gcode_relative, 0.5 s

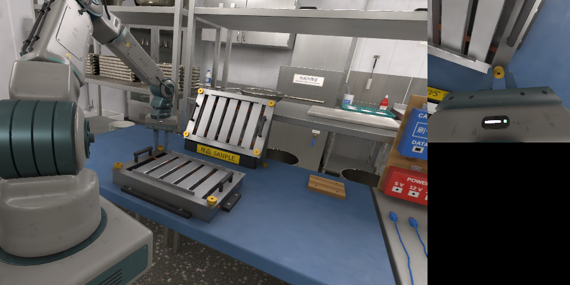R 531 248 883, 0 0 -100, -59 80 0, 24. Base. Camera -78 -400 1221, 79 53 -32, 58 -81 11

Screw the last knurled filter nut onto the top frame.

G91 G1 X0.1 Y0.5 Z0.0 A0.1 B0.0 C-0.1 S35.8
